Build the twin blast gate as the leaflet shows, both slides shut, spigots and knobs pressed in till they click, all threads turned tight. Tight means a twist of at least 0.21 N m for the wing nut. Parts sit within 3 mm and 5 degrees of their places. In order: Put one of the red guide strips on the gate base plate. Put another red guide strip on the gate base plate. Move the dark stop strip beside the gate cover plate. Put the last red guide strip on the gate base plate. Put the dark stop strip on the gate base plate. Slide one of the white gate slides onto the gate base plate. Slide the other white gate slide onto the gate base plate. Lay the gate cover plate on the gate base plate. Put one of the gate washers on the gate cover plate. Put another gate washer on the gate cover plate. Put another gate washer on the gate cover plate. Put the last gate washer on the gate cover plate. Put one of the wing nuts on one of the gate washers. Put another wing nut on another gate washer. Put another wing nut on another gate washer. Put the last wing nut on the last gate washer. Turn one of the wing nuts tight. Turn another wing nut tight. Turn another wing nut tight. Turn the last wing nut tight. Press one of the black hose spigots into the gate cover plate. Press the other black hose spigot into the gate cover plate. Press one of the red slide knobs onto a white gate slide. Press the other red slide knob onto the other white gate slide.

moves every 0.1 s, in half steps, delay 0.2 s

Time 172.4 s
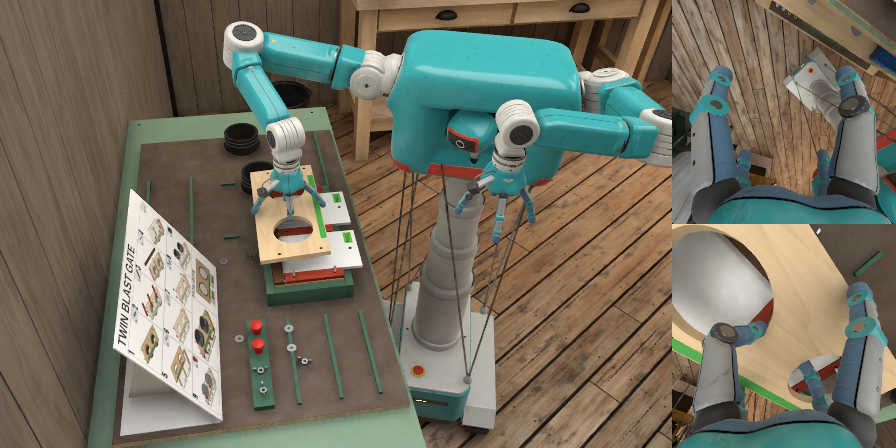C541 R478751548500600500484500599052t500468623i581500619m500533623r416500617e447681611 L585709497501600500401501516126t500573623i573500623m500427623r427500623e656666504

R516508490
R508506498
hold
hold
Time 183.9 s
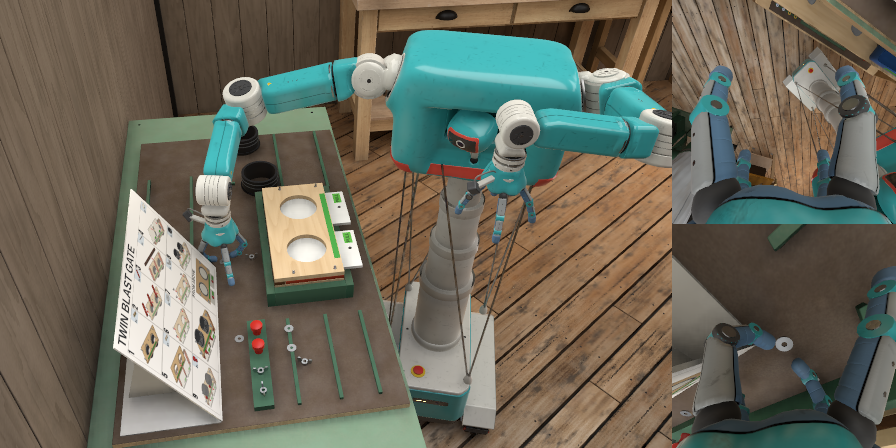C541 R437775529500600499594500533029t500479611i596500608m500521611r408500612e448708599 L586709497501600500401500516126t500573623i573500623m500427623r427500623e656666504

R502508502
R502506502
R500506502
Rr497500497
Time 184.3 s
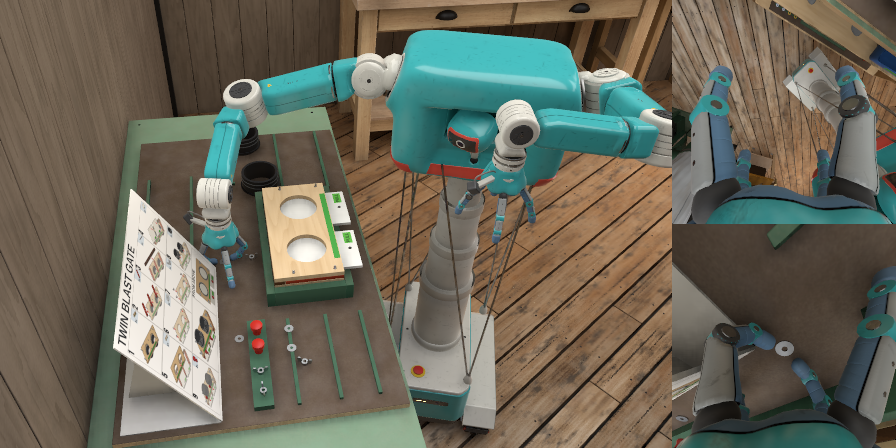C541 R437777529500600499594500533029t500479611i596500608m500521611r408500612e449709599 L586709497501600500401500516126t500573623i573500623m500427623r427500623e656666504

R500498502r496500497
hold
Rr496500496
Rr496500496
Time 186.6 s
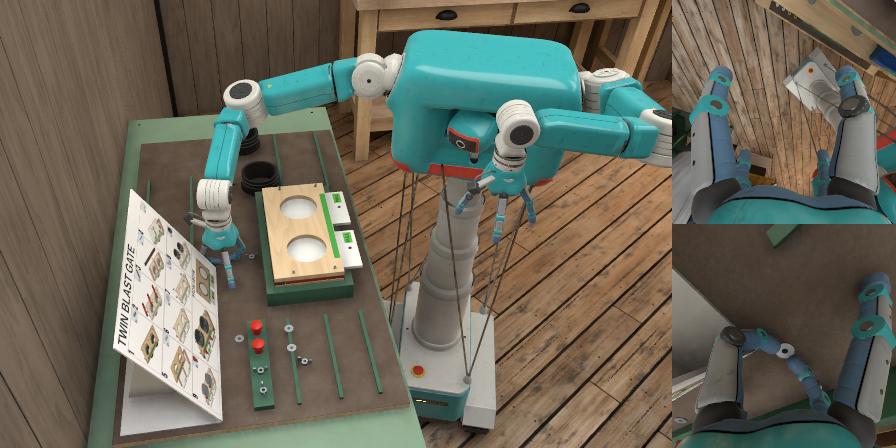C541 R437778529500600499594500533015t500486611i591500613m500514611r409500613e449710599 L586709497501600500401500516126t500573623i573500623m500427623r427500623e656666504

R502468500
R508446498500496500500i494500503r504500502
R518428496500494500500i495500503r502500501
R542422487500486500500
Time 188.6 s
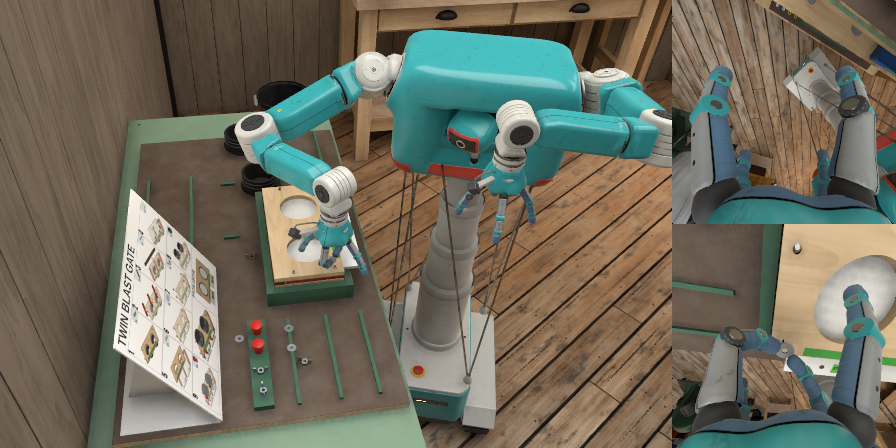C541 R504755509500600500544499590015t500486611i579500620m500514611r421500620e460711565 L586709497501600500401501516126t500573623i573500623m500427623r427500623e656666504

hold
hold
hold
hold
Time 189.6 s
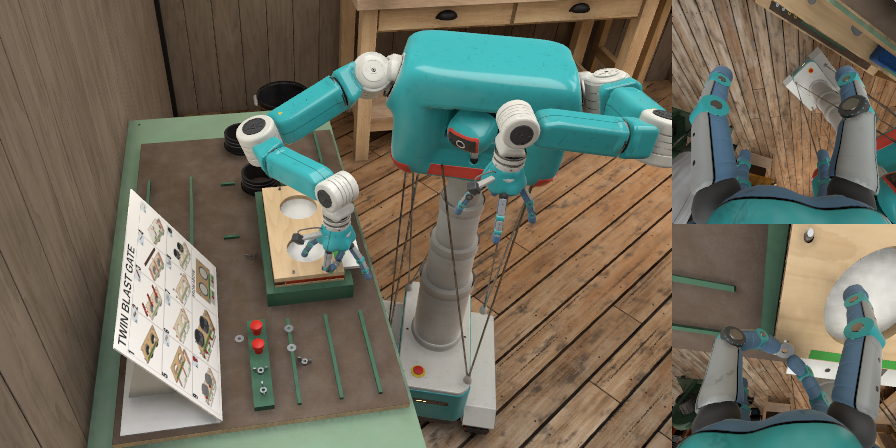C541 R505758508501600500544500590015t500486611i579500620m500514611r421500620e460713565 L586709497501600500401500516126t500573623i573500623m500427623r427500623e656666504

R500506502
R500506502
R500506502
R500506502
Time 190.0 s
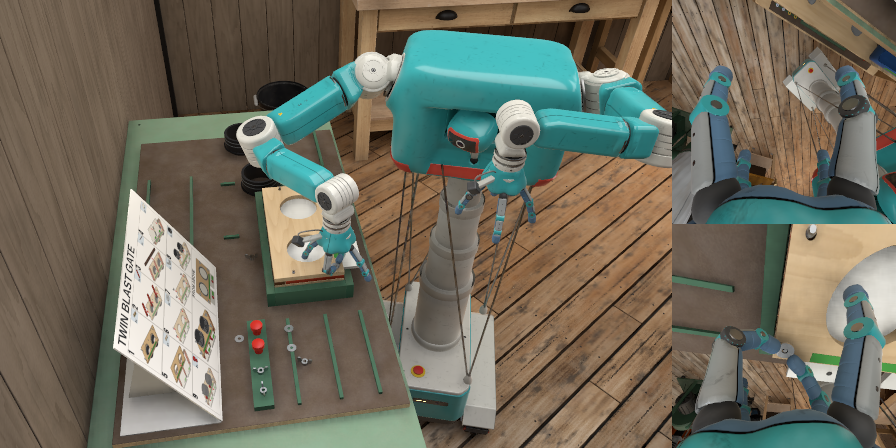C541 R505760508501600500544500590015t500486611i579500620m500514611r421500620e461714565 L586709497501600500401500516126t500573623i573500623m500427623r427500623e656666504

hold
hold
hold
hold
hold
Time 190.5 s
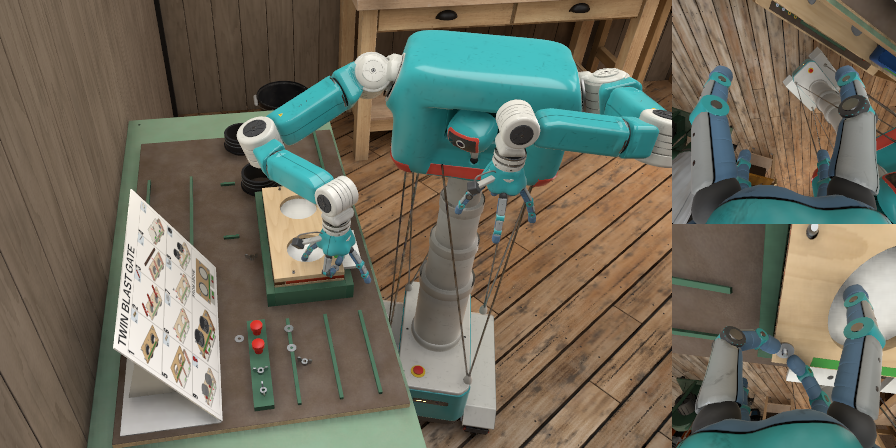C541 R505761508501600500544500590015t500486611i579500620m500514611r421500620e461715565 L586709497501600500401500516126t500573623i573500623m500427623r427500623e656666504

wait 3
R500496500t500502499m500497499
Rt500499500m500499500
Rt500498500m500502500
Rt500497500m500503500
Rt500496500i501500499m500505500r499500499
Rt500496500i509500495m500505500r491500495
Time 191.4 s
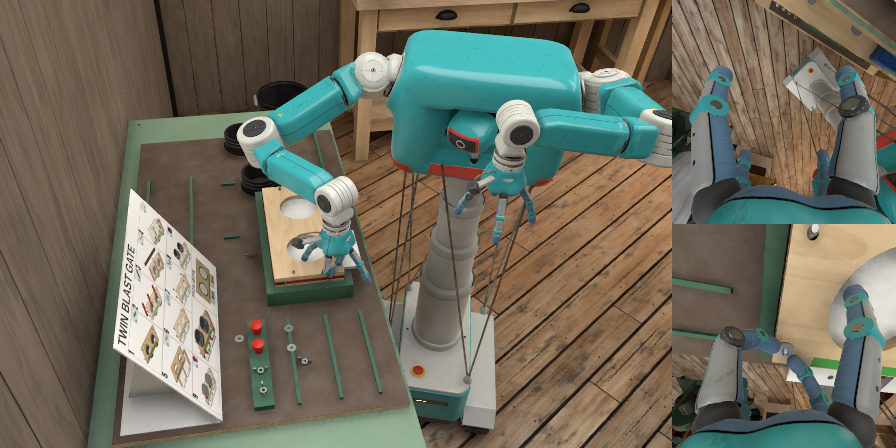C541 R505761508501600500544500590016t500485611i579500620m500514611r421500620e461715565 L586709497501600500401500516126t500573623i573500623m500427623r427500623e656666504

Ri511500494r489500493
Rt500498500i510500493r489500493
Ri509500493r492500493
Ri507500494r493500494
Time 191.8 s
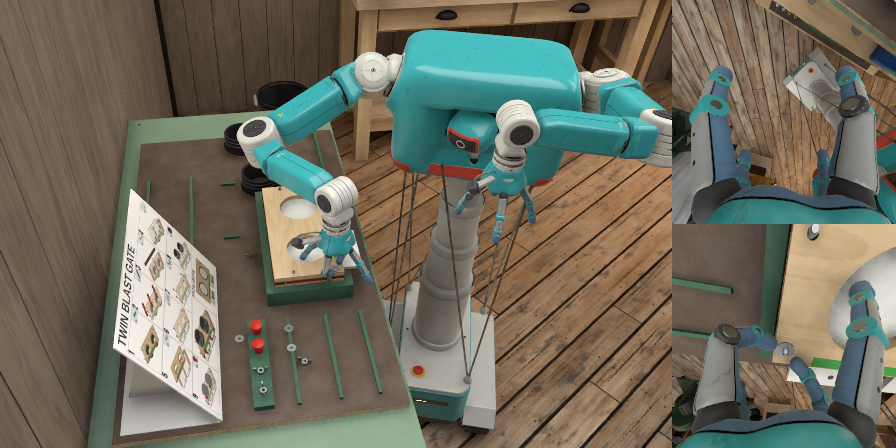C541 R505761508501600500544500590025t500481611i586500617m500519611r413500616e461715565 L586709497501600500401500516126t500573623i573500623m500427623r427500623e656666504

Ri505500496r494500495
Ri503500498r494500495
Ri502500499r497500497
Ri501500499r498500498
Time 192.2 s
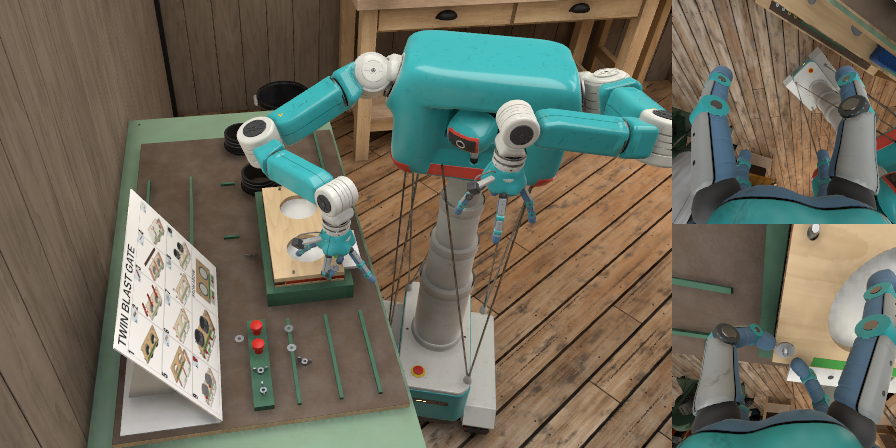C541 R505761508501600500544500590027t500480611i594500610m500520611r408500612e461715565 L586709497501600500401500516126t500573623i573500623m500427623r427500623e656666504

hold
R498486500t500499500m500501500
R494468494i503500497
R482462478500504500500i503500497
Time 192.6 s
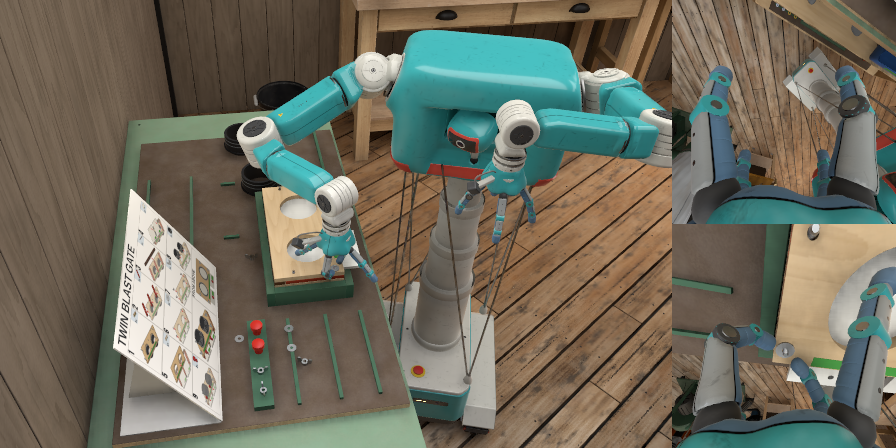C541 R505761508501600500544500590027t500480611i595500610m500520611r404500609e461715565 L586709497501600500401500516126t500573623i573500623m500427623r427500623e656666504

R463472453500512500500m500501500
R445486433502516500500i503500497
R435496421502518502500
R435508419500520502500
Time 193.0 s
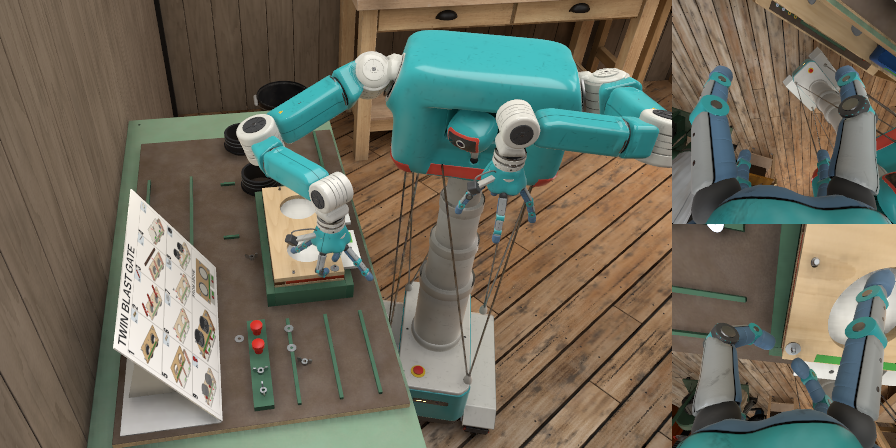C541 R501755502502600500547500588029t500479611i593500611m500521611r404500609e461711563 L586709497500600500401500516126t500573623i573500623m500427623r427500623e656666504

R439520423498520502500
R445532435498516502500
R457542447500512502500
R473548464500508502500
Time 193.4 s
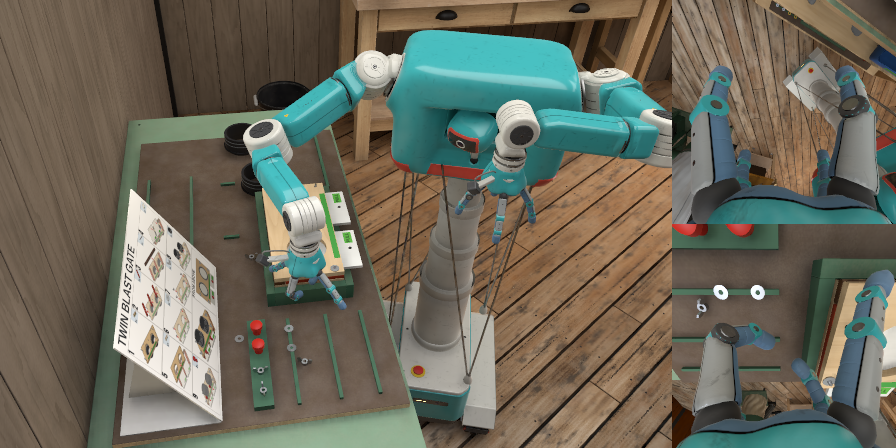C541 R487757485501600500559499580029t500479611i593500611m500521611r404500609e467710554 L586709497501600500401500516126t500573623i573500623m500427623r427500623e656666504

R486548482498504502500
R494540492
R498528498498502500500
R500514500
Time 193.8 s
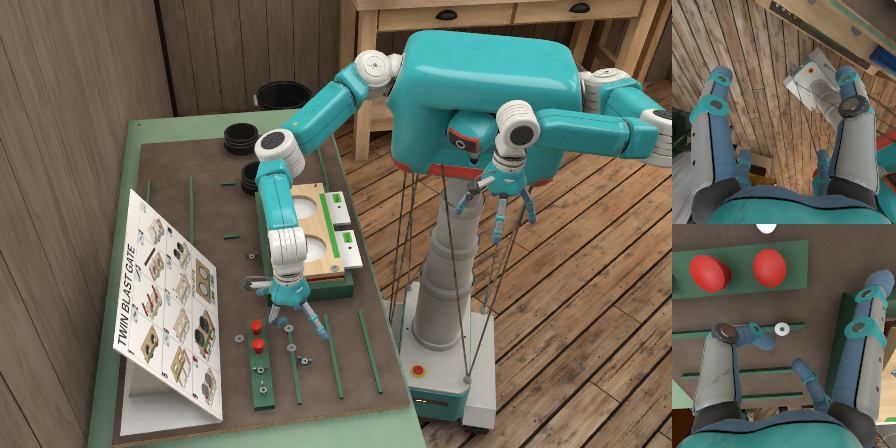C541 R480767476501600500565499576029t500479611i593500611m500521611r404500609e473712548 L586709497501600500401500516126t500573623i573500623m500427623r427500623e656666504

R500504502
hold
hold
hold
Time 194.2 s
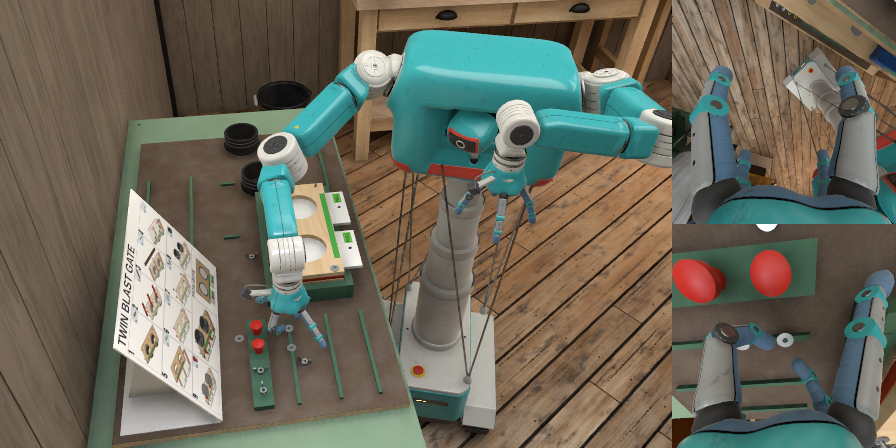C541 R480772476501600500565500576029t500479611i593500611m500521611r404500609e474714548 L586709497501600500401500516126t500573623i573500623m500427623r427500623e656666504

R500500502
R500502502
R500506504
R500506504
R500506502
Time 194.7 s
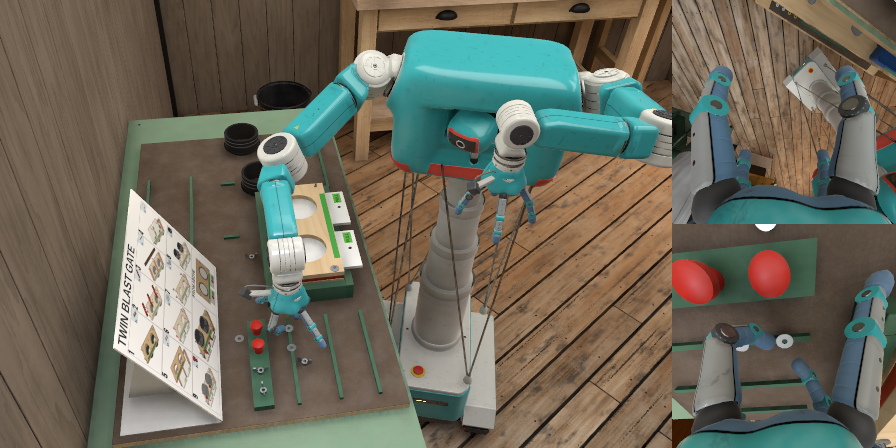C541 R480772476501600500565500576029t500479611i593500611m500521611r404500609e474714548 L586709497501600500401500516126t500573623i573500623m500427623r427500623e656666504

R500506502
R500506502
R500506502
R500506502
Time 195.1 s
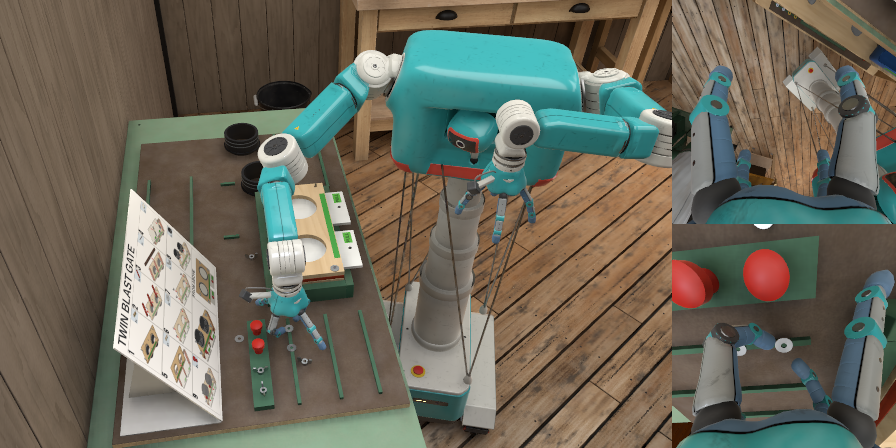C541 R479774476501600500565500576029t500479611i593500611m500521611r404500609e475715548 L586709497501600500401500516126t500573623i573500623m500427623r427500623e656666504

R500506502
R502504500
hold
hold
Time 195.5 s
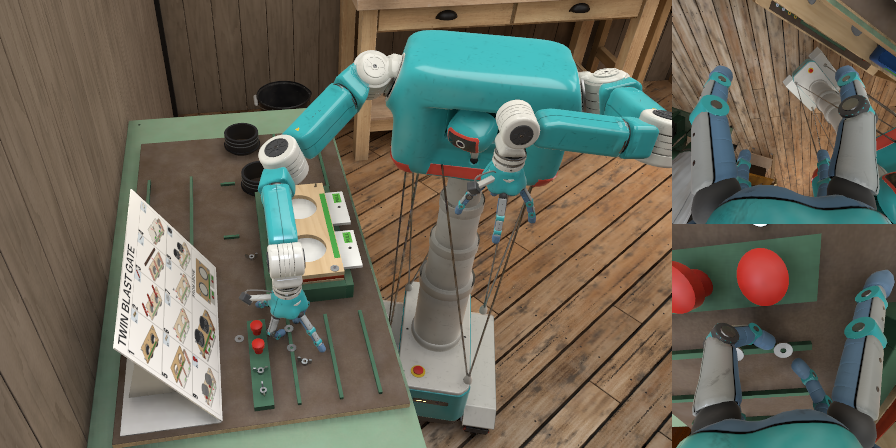C541 R479776476501600500565500576029t500479611i593500611m500521611r404500609e475716548 L586709497501600500401500516126t500573623i573500623m500427623r427500623e656666504

hold
Rt500504500i503500497m500496500
Rt500505500m500495500
Rm500495500
Rt500504500m500495500
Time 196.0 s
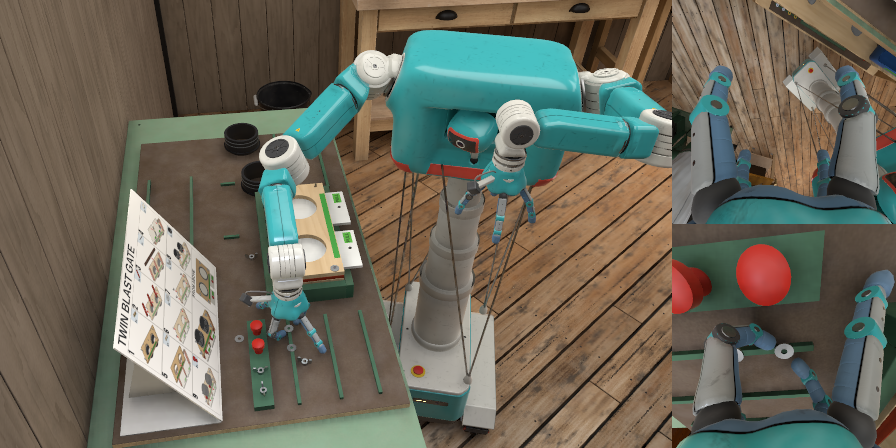C541 R479777476501600500565500576026t500481611i593500611m500520611r404500609e475716548 L586709497501600500401500516126t500573623i573500623m500427623r427500623e656666504

Rt500504500m500495500
Rt500504500m500495500
Rt500499500m500497500
Rt500501498i503500497m500496497r501500501
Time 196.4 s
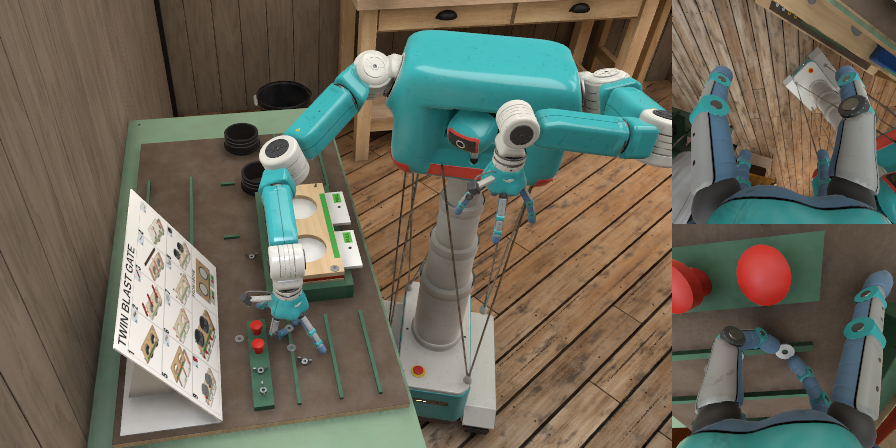C541 R479777476501600500565500576016t500485611i593500612m500515612r404500609e475716548 L586709497501600500401500516126t500573623i573500623m500427623r427500623e656666504

Rt500503497i500500499m500494495r505500504
Rt500503498i499500501m500497497
Ri499500501m500498499r505500504
Rr505500504
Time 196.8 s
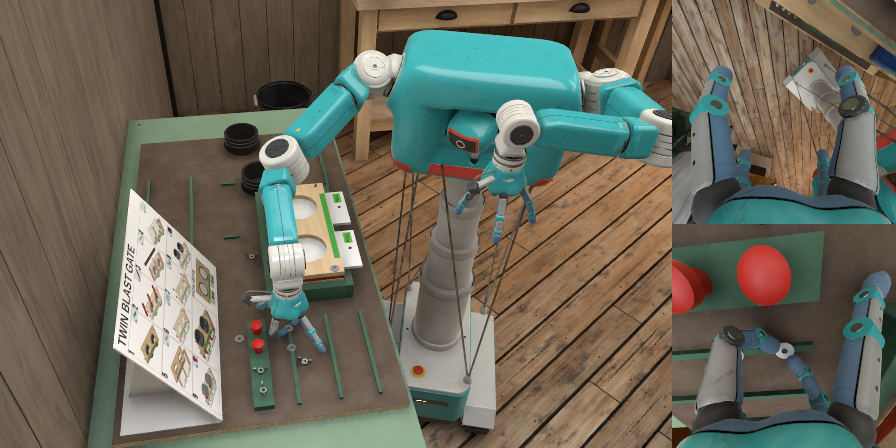C541 R479776476501600500565500576015t500485611i591500613m500513611r406500611e475716548 L586709497501600500401500516126t500573623i573500623m500427623r427500623e656666504

R500498502r505500504
R500496502t500502499
R500484502
R500466504
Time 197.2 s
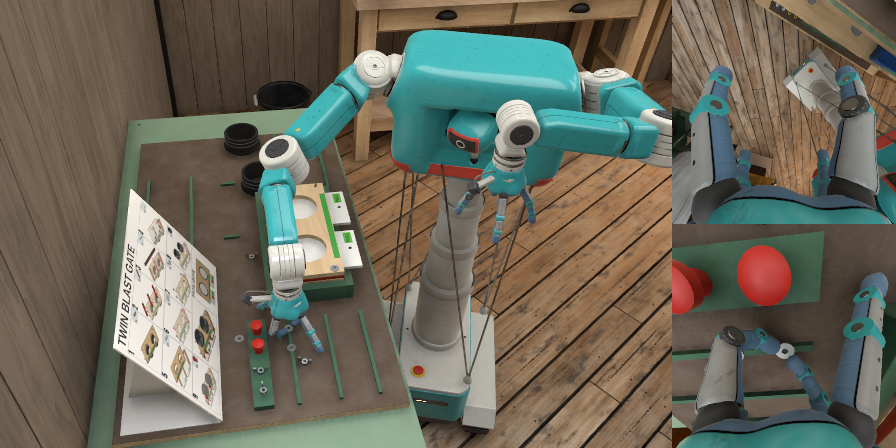C541 R479776476501600500565500576015t500486610i591500613m500514611r412500615e475716548 L586709497501600500401500516126t500573623i573500623m500427623r427500623e656666504

R500446506
R500432512500496500500
R502424528500492500500
R503422548500488500500
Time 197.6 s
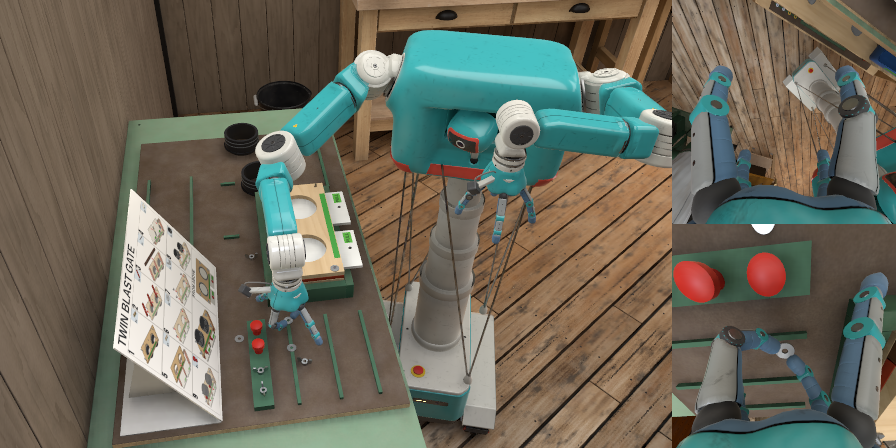C541 R479769477500600500565500576015t500486611i591500613m500514611r413500616e473713549 L586709497501600500401500516126t500573623i573500623m500427623r427500623e656666504

R505436568500482500500
R505458580500480500500
R505480580502480498500m500496498e459500561
R505494570502482498500t500503499i499500501
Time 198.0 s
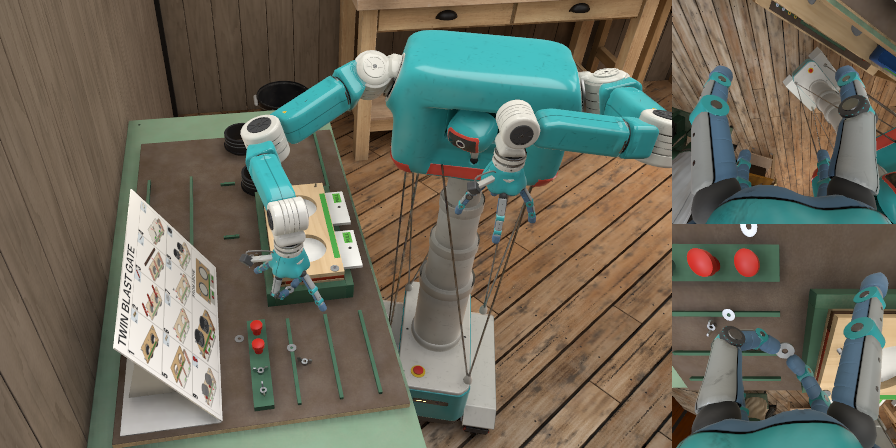C541 R480755488500600499556501583015t500486611i591500613m500514611r413500616e464707556 L586709497501600500401500516126t500573623i573500623m500427623r427500623e656666504

R503504556500484500500i498500501m500495497r501500500
R503510544500488500500r502500501
R504514526502492498500i498500501r502500501
R502514512i496500503r504500502
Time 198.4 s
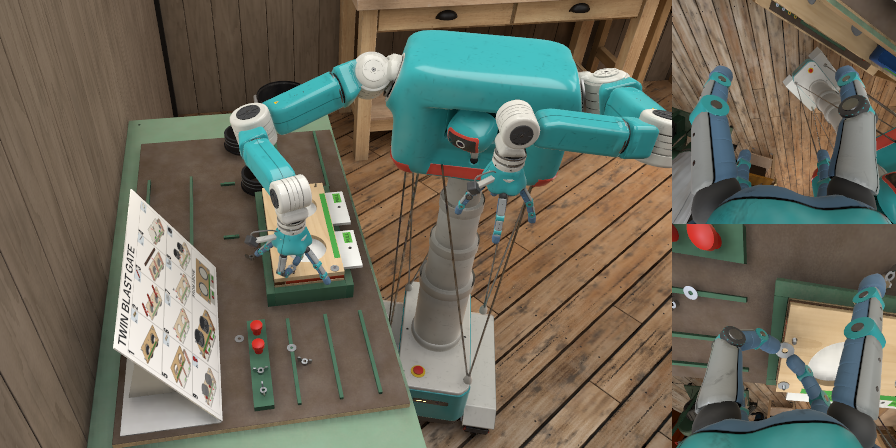C541 R481754502500600499545501589014t500486611i589500615m500513611r414500617e457707568 L586709497501600500401500516126t500573623i573500623m500427623r427500623e656666504

R500508504i494500504
hold
Rt500504497i498500501m500496498
Ri499500500r501500501
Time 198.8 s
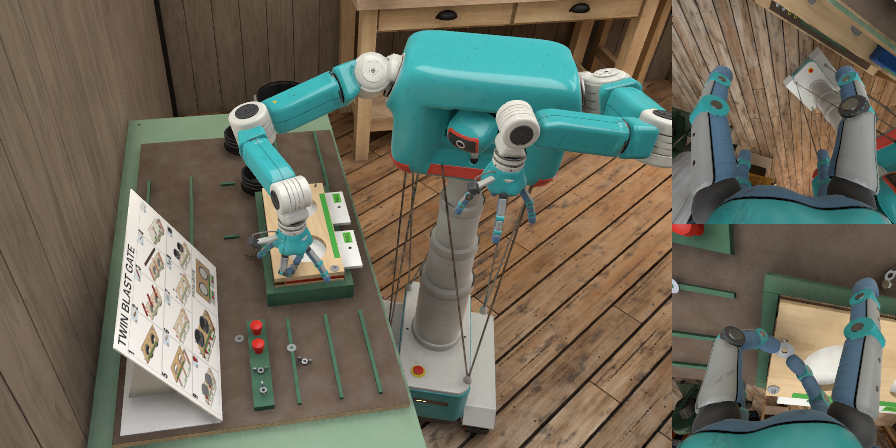C541 R481757504501600500543499590014t500485612i585500617m500513611r418500618e455708571 L586709497501600500401500516126t500573623i573500623m500427623r427500623e656666504

R500496502498500500500
R502496502492494502500i498500501
R502494502486488504500
R502496502486488504500
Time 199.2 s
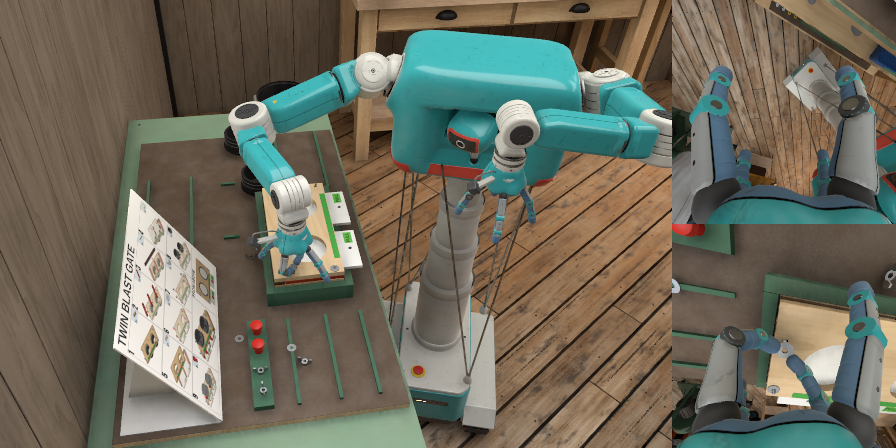C541 R481757504501600499543500590014t500486611i583500618m500513611r419500619e455708571 L586709497501600500401500516126t500573623i573500623m500427623r427500623e656666504

R502500502488492502500
R502502502494494502500
hold
R500498500500500500500
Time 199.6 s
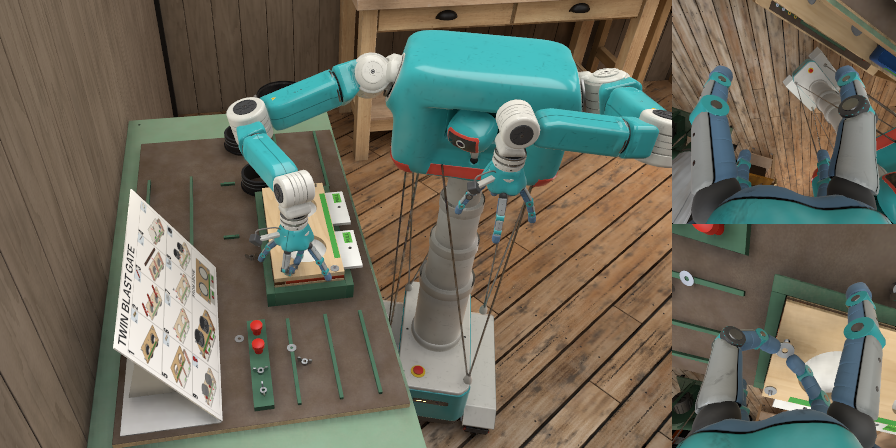C541 R482757504499599490536510593014t500486611i581500619m500513611r419500619e454707575 L586709497501600500401500516126t500573623i573500623m500427623r427500623e656666504

hold
hold
R500498502504500498500
R500500502508500496500
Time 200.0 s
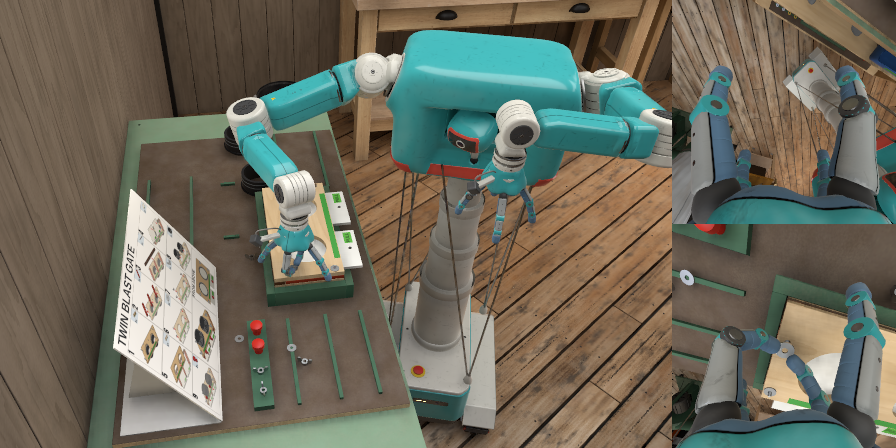C541 R482757504499599490535510593014t500486611i581500619m500513611r419500619e454708575 L586709497501600500401500516126t500573623i573500623m500427623r427500623e656666504

R500504502506500496500
R500506502
R500508504
R500508502
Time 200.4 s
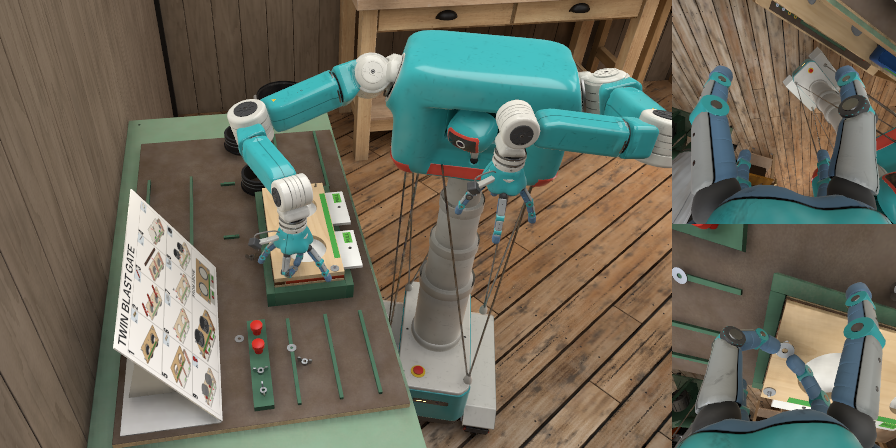C541 R482758504501600494535505593014t500486611i581500619m500513611r419500619e454708574 L586709497501600500401500516126t500573623i573500623m500427623r427500623e656666504

R500506502
R500506502
R502506502
R502504502
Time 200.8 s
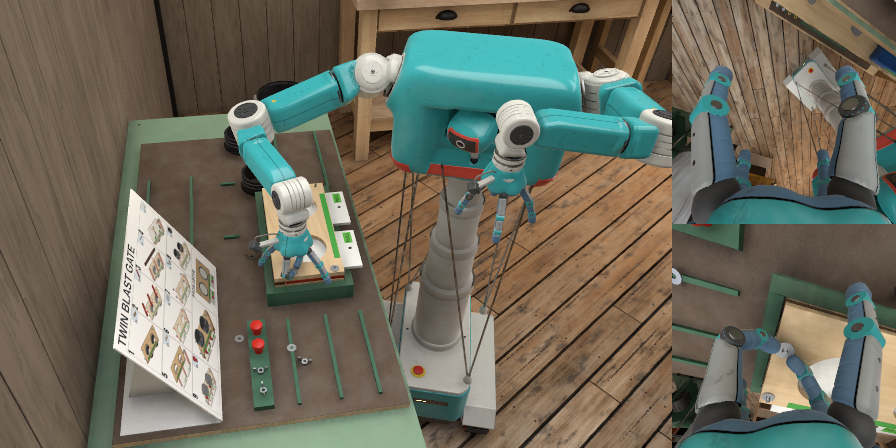C541 R481760504501600494535506593014t500486611i581500619m500513611r419500619e454709574 L586709497501600500401500516126t500573623i573500623m500427623r427500623e656666504

R500502502
R500496502i499500500r501500500
Ri499500501
Rt500505497i499500501
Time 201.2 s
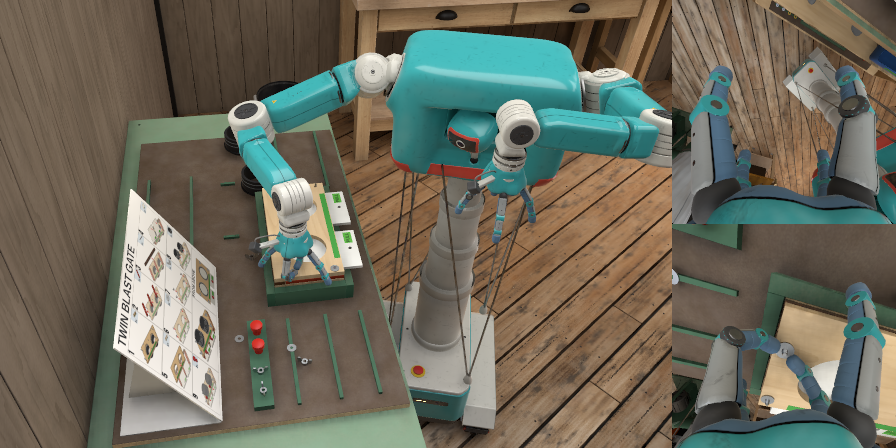C541 R482761504501600494535506593014t500486611i581500619m500513611r419500619e454709574 L586709497500600500401500516126t500573623i573500623m500427623r427500623e656666504

Rr501500500
hold
hold
Rt500502499m500497499
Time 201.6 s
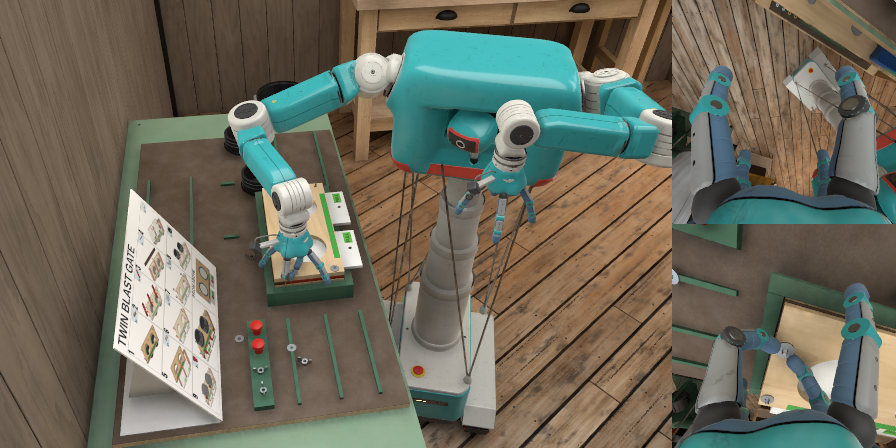C541 R482761504501600494535506593014t500486611i580500620m500514611r421500620e454709574 L586709497501600500401500516126t500573623i573500623m500427623r427500623e656666504

Rt500499500m500499500r499500500
Rt500498500m500501500
Rt500497500m500503500
Rt500496500m500505500
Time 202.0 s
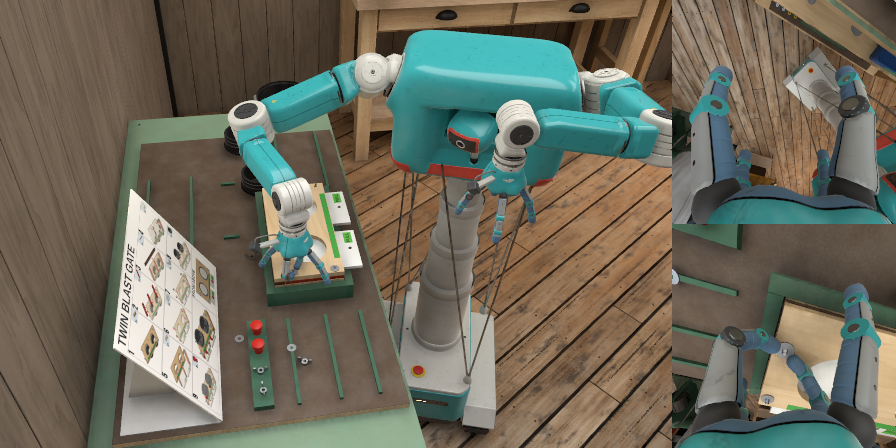C541 R482761504501600494535506593015t500485611i580500620m500513611r420500619e454709574 L586709497501600500401500516126t500573623i573500623m500427623r427500623e656666504

Rt500495500i505500497m500506500r496500498
Rt500497500i510500494r490500494
Ri513500491r488500492
Ri509500494r489500492
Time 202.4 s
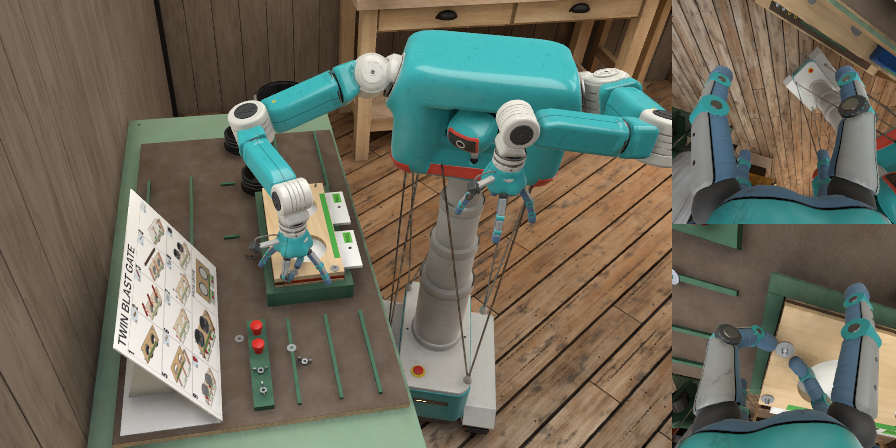C541 R482761504501600494535506593024t500481611i582500619m500518611r418500619e454709574 L586709497501600500401500516126t500573623i573500623m500427623r427500623e656666504

Rr492500494
Ri503500497
Ri504500496
Rm500501501r499500499
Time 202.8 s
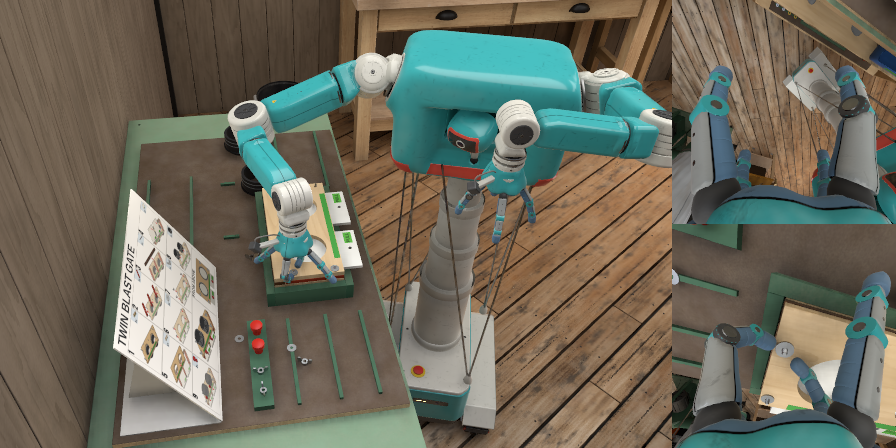C541 R482761504501600494535506593026t500480611i592500612m500519611r405500610e454709574 L586709497501600500401500516126t500573623i573500623m500427623r427500623e656666504

Ri503500497
Rm500502501
Li501500499r499500499
Rr498500498 Li507500497r493500497
Li514500493r486500493
Li514500492r486500492
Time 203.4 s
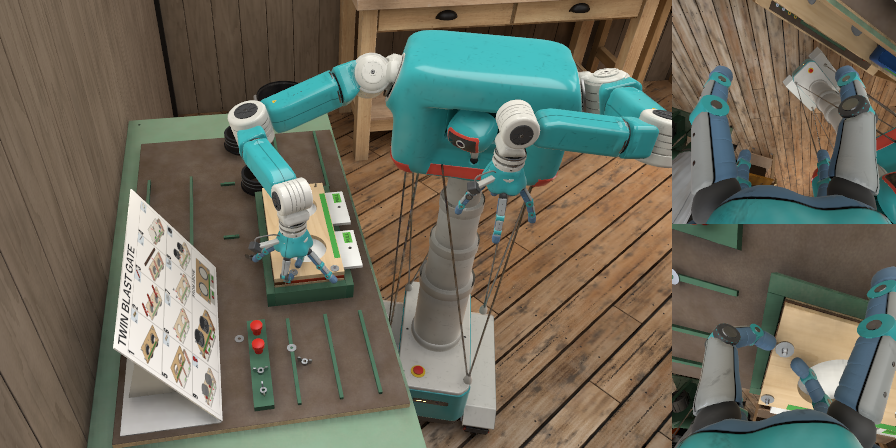C541 R482761504501600494535506593027t500480611i596500609m500520611r405500610e454709574 L586709497501600500401500516126t500573623i573500623m500427623r427500623e656666504

Li514500491r486500491
Li511500492r489500492
Li509500493r491500493
hold
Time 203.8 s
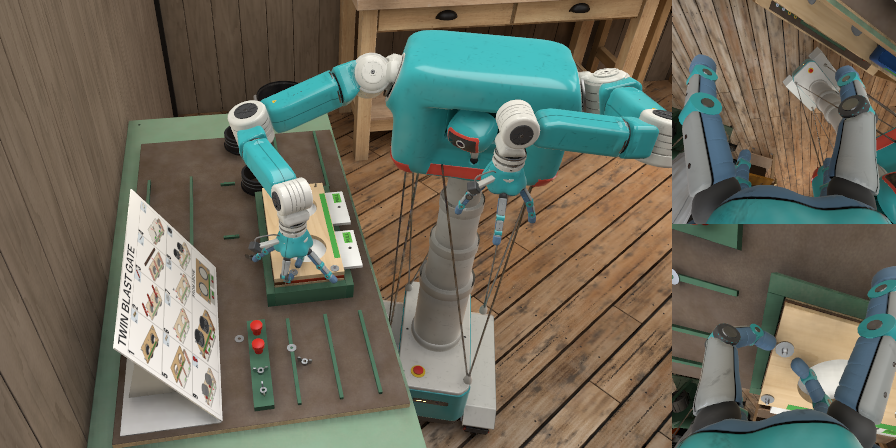C541 R482761504501600494535506593027t500480611i596500608m500520611r405500610e454709574 L586709497501600500401500516126t500573623i587500616m500427623r413500616e656666504

hold
R500476502
R500452502m500502500
R500428506m500500499
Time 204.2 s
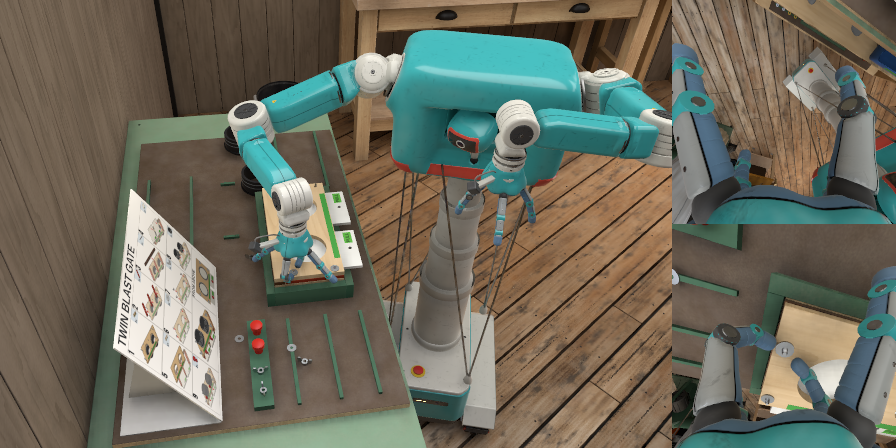C541 R482761504501600494535506593027t500480611i596500608m500520611r405500610e454709574 L586709497501600500401500516126t500573623i595500609m500427623r405500609e656666504

R502416516502500500500m500499500
R504408532502498500500m500499500
R505408550502496500500
R507420572502496500500
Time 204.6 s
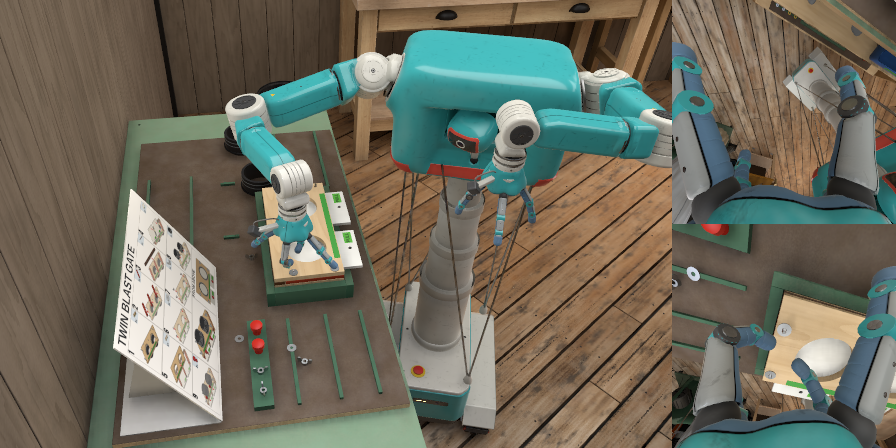C541 R482748506501600494535505593028t500480611i596500608m500521611r405500610e453703574 L586709497501600500401500516126t500573623i596500609m500427623r404500609e656666504

R509436586504496500500
R509458594504496500500
R509472596504494500500
R509484590504494498500
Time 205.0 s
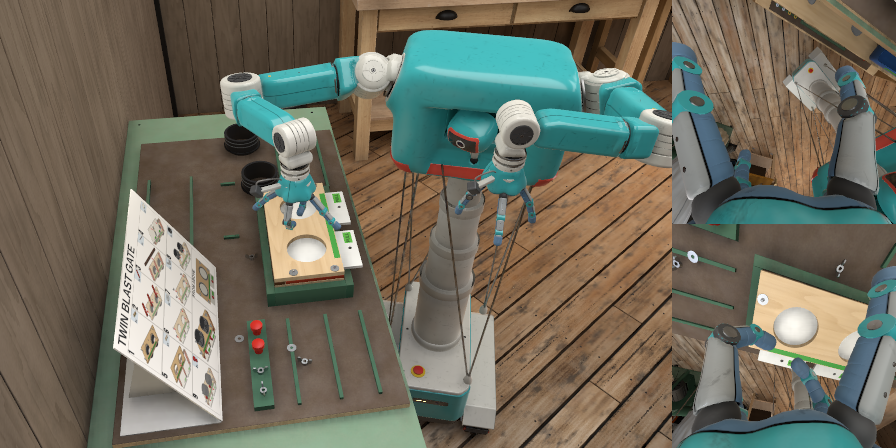C541 R483731520500600496533504594027t500480611i596500608m500521611r405500610e449692584 L586709497501600500401500516126t500573623i596500609m500427623r404500609e656666504

R509492576504496498500
R507498562504496500500
R505500550
R503502536
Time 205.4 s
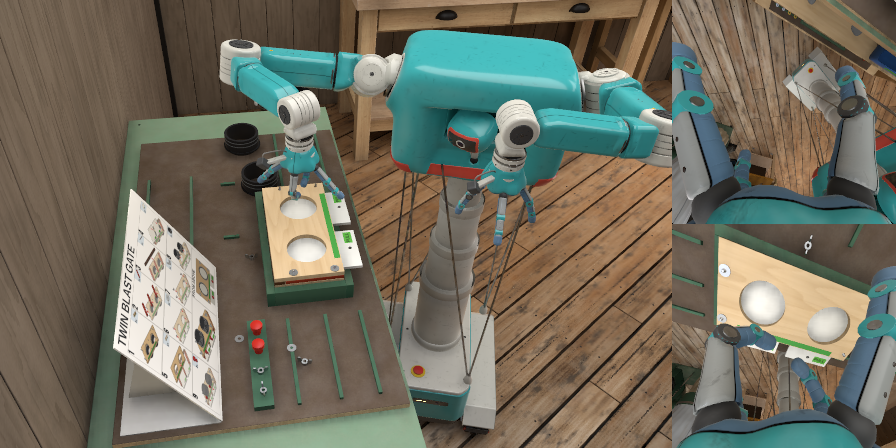C541 R485728538501600498529502596027t500480611i596500608m500521611r405500610e447680601 L586709497501600500401501516126t500573623i596500609m500427623r404500609e656666504

R504502524502498498500
hold
R500498502500500500500
hold
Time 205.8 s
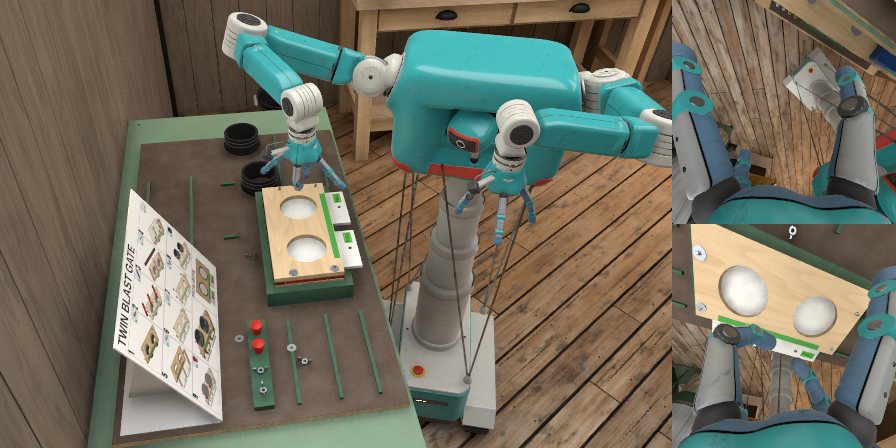C541 R486729546500600500527500596027t500480611i596500608m500521611r405500610e450669609 L586709497501600500401500516126t500573623i596500609m500427623r404500609e656666504

R500498502
B500500501
B497500508
B491500521
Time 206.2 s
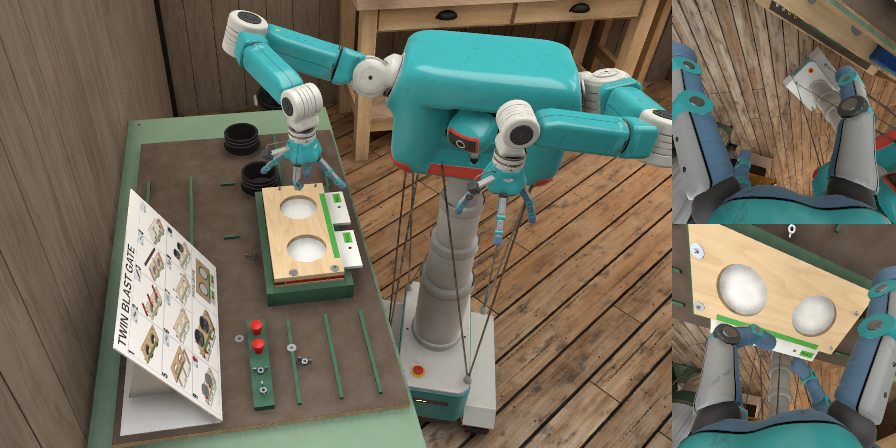C541 R486729547500600500527500596027t500480611i596500608m500521611r405500610e450669609 L586709497501600500401500516126t500573623i596500609m500427623r404500609e656666504

B484500538
R502496506 L504494508 B479500551
R502496502 B475502562
B471502573
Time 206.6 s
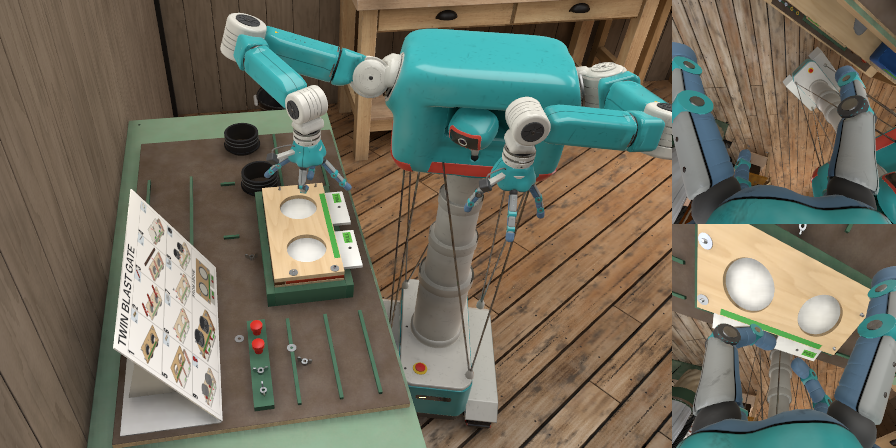C541 R490729544500600500521500598027t500480611i596500608m500521611r405500610e449669605 L592709501501600500400501509126t500573623i596500609m500427623r404500609e661666511

L500500500 B470503585
R502498500 L502498502 B470504591
B471505592
B473506591
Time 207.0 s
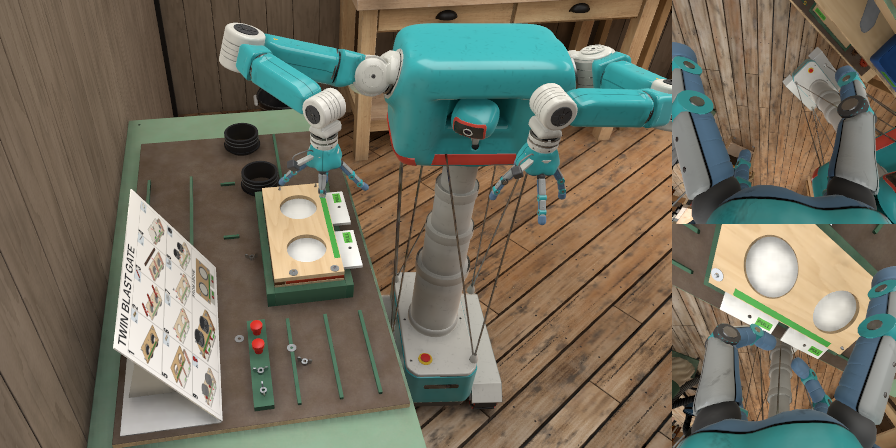C541 R499729540500600500505500600027t500480611i596500608m500521611r405500610e450670594 L608709515500600500400500494126t500573623i596500609m500427623r404500609e674666534

L500498500 B478508582
B484510568
B489511550
R498498500 L498498498 B498512530
